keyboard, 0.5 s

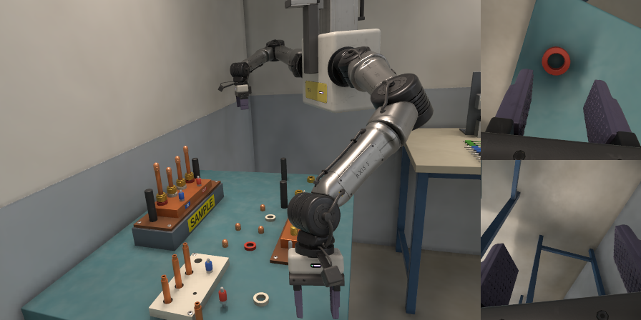R -8 241 1663, 0 100 0, -18 0 98, 94. L 105 450 497, -3 96 -29, -99 1 13, 51. Base. Camera 519, -2 30 95, 100 8 0

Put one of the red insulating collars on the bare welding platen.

L> d6 f22 s19 e1
